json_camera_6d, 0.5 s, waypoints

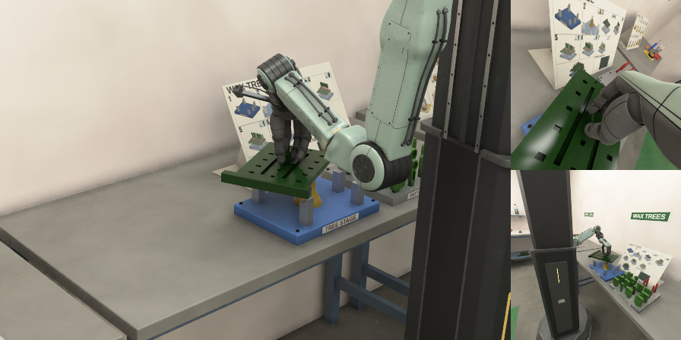R 72 -38 1994, -3 94 34, 41 -29 86, 18, tips 20 36 149, 28 73 150, 4 73 150, -16 67 146. Base. Camera 863, 2 -92 -38
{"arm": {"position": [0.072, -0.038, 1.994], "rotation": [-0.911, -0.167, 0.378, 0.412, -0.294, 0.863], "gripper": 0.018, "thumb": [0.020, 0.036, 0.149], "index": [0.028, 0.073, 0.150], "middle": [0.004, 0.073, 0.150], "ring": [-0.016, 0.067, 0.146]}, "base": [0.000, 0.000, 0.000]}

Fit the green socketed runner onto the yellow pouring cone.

{"arm": {"position": [0.112, -0.040, 2.010], "rotation": [-0.711, -0.265, 0.651, 0.701, -0.201, 0.684], "gripper": 0.003, "thumb": [0.022, 0.063, 0.140], "index": [0.027, 0.058, 0.145], "middle": [0.005, 0.066, 0.147], "ring": [-0.016, 0.067, 0.146]}, "base": [0.000, 0.000, 0.000]}
